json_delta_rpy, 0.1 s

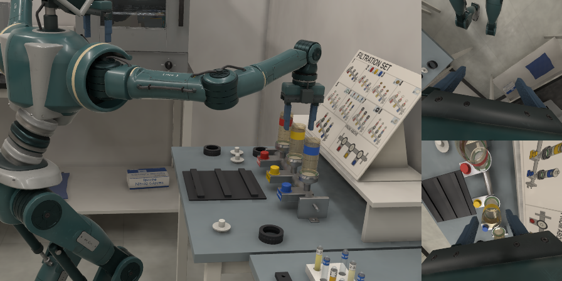R 470 -557 957, 0 0 -100, 79 -61 0, 60. L 308 185 1120, 0 0 -100, 0 100 0, 110. Base. Camera -724 -1324 1391, 69 64 -33, 69 -72 5

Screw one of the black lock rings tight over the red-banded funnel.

{"right": {"position": {"x": 1.1, "y": 11.2, "z": 11.4}, "rotation": {"roll": 0.0, "pitch": -0.1, "yaw": 0.4}, "grip": 0.58}}
